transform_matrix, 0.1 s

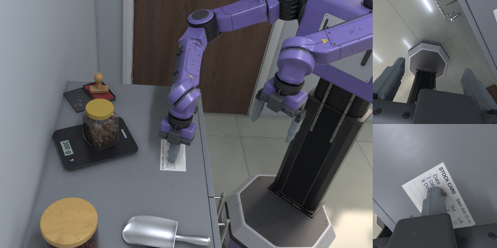R 603 -222 14, 16 7 -98, 41 -91 0, 0. L 488 -3 224, 0 0 -100, 0 -100 0, 94. Camera 1250 277 884, -60 -44 -67, -66 74 11
right matrix: 0.898 0.410 0.158 0.603 0.404 -0.912 0.071 -0.222 0.173 0.000 -0.985 0.014; gripper: 0.000
left matrix: 1.000 0.000 0.002 0.488 0.000 -1.000 0.000 -0.003 0.002 0.000 -1.000 0.224; gripper: 0.094

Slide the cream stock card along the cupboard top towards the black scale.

right matrix: 0.898 0.411 0.158 0.602 0.404 -0.912 0.071 -0.223 0.173 0.000 -0.985 0.041; gripper: 0.026
left matrix: 1.000 0.000 0.001 0.489 0.000 -1.000 0.000 -0.003 0.001 0.000 -1.000 0.223
